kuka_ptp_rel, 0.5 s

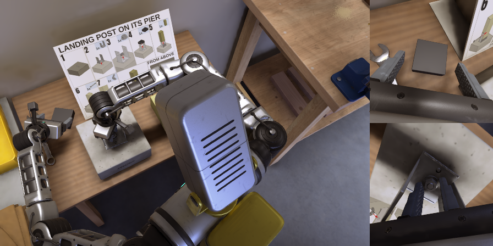R joints 89 7 -95 82 -90 86 -135, 442 29 868, -1 -1 -100, -50 87 0, 28. L joints 54 29 -48 66 -105 56 -33, 636 132 829, 44 -55 -71, -78 -62 0, 89. Torso joints 353. Base. Camera -3 219 1914, 26 -35 -90, -69 -72 7

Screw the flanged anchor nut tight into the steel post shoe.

R: PTP_REL {A1 -0.20, A2 0.12, A3 0.25, A4 -0.07, A5 0.04, A6 0.03, A7 -29.89}
